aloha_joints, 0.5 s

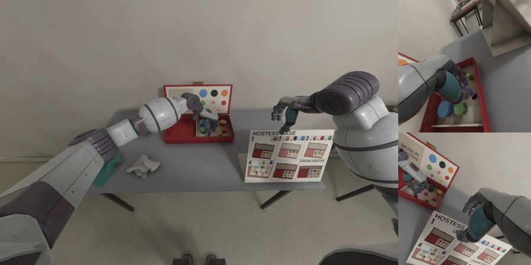R joints 28 53 -3 134 45 -97 38, 541 -346 332, 2 0 -100, 100 -6 2, 59, tips 21 18 153, 30 98 155, 5 98 155. L joints 69 24 -70 80 77 -57 -27, 722 -70 108, -1 -1 -100, -29 96 0, 10, tips 21 -41 153, 30 -73 154, 5 -69 154. Torso joints 553. Base. Head 0 48. Camera 128 0 732, 67 0 -74, 0 -100 0
[1.208, 0.413, -1.224, 1.397, 1.352, -0.993, -0.466, 0.08, 0.021, -0.041, 0.153, 0.030, -0.073, 0.154, 0.005, -0.069, 0.154, 0.486, 0.927, -0.049, 2.337, 0.788, -1.700, 0.663, 0.50, 0.021, 0.018, 0.153, 0.030, 0.098, 0.155, 0.005, 0.098, 0.155, 0.553, 0.000, 0.000, 0.000, 0.000, 0.837]

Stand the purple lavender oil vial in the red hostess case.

[1.176, 0.400, -1.228, 1.358, 1.337, -0.960, -0.500, 0.00, 0.021, -0.045, 0.152, 0.030, -0.070, 0.153, 0.006, -0.066, 0.153, 0.486, 0.927, -0.048, 2.337, 0.789, -1.699, 0.663, 0.50, 0.021, 0.018, 0.153, 0.030, 0.098, 0.155, 0.005, 0.098, 0.155, 0.553, 0.000, 0.000, 0.000, 0.002, 0.836]
